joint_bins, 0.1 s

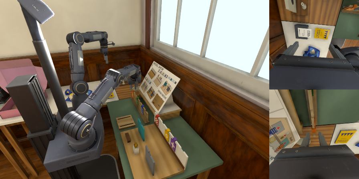R joints -46 83 -3 31 2 68 135, 499 310 107, 0 30 -96, -100 0 0, 30. L joints 19 7 -28 72 -11 87 -47, 312 560 322, 0 0 -100, 0 -100 0, 110. Torso joints 521. Base. Camera 190 -758 719, 25 83 -49, 95 -31 -3

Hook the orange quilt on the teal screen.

128 127 128 129 128 127 128 70 128 128 128 128 128 128 128 255 128 128 128 128
